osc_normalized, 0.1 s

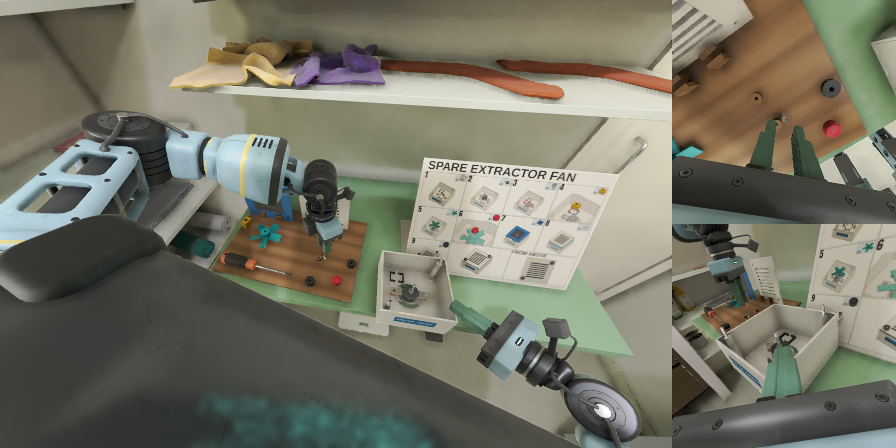R 388 -125 950, 47 84 -25, 87 -49 0, 0. L 432 209 932, -1 -1 -100, -60 -80 1, 20. Base. Camera 114 32 1419, 61 27 -74, 41 -91 0

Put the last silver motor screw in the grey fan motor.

[0.000, 0.000, 0.000, 0.000, 0.000, 0.000, 1.00, 0.000, 0.000, -0.025, 0.000, 0.000, 0.000, 0.63, 0.000, 0.000, 0.000]
